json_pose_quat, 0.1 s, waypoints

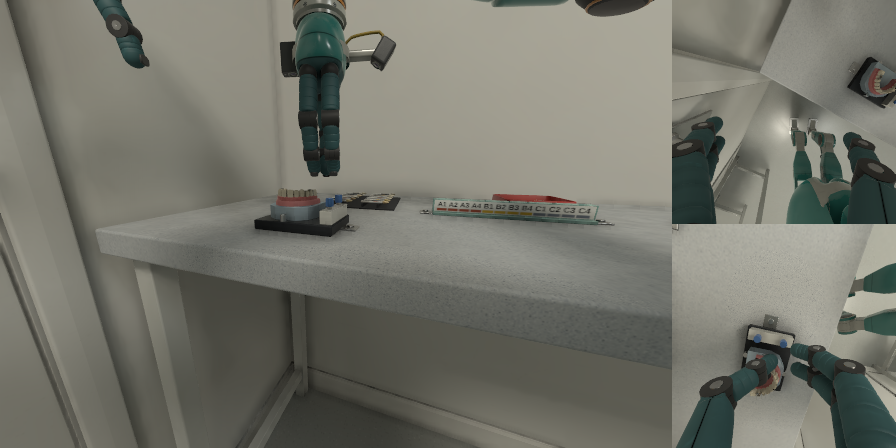R 476 -26 90, -7 -2 -100, -99 15 7, 13, tips 0 -15 146, 12 15 147, -12 14 147. L 452 231 192, 0 0 -100, 0 -100 0, 126, tips 0 75 145, 12 -74 147, -12 -74 147. Base. Camera 186 -10 83, 96 -10 -24, -11 -99 0
{"right": {"position": [0.476, -0.026, 0.090], "rotation": [0.033, 0.650, -0.759, -0.015], "gripper": 0.013, "thumb": [0.000, -0.015, 0.146], "index": [0.012, 0.015, 0.147], "middle": [-0.012, 0.014, 0.147]}, "left": {"position": [0.452, 0.231, 0.192], "rotation": [0.001, -1.000, 0.001, 0.000], "gripper": 0.126, "thumb": [0.000, 0.075, 0.145], "index": [0.012, -0.074, 0.147], "middle": [-0.012, -0.074, 0.147]}, "base": [0.000, 0.000, 0.000]}

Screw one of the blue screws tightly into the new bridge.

{"right": {"thumb": [0.000, -0.015, 0.145], "index": [0.012, 0.015, 0.146], "middle": [-0.012, 0.015, 0.147]}}
